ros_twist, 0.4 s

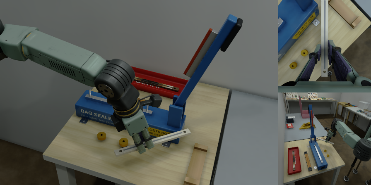R 471 -389 86, 13 -28 -95, -91 -41 0, 17. Base. Camera -114 -377 736, 77 0 -63, 3 -100 3

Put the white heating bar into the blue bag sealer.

twist: {linear: {x: 0.099, y: 0.153, z: 0.042}, angular: {x: -0.02, y: 0.00, z: -0.61}}
gripper: {position: 0.009}
cmd_vel: {linear: {x: 0.000, y: 0.000}, angular: {z: 0.000}}
